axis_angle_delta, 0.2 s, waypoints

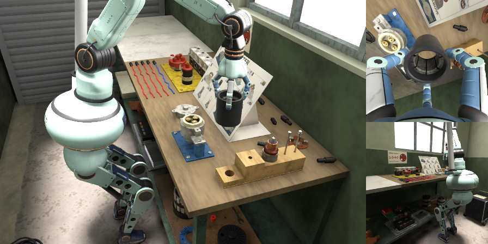R 378 -385 1004, 0 -1 -100, 53 -85 1, 83, tips 0 -49 147, 43 24 147, -43 25 146. Base. Camera -45 -1213 1509, 25 80 -55, 96 -29 0

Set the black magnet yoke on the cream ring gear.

position: -4.2 2.5 1.3; rotation: 0.11 0.12 -0.99 3.0; gripper: 6.8; thumb: 0.0 2.7 -0.6; index: -3.5 -2.0 -1.2; middle: 3.5 -2.0 -1.2
base: 0.0 0.0 0.0
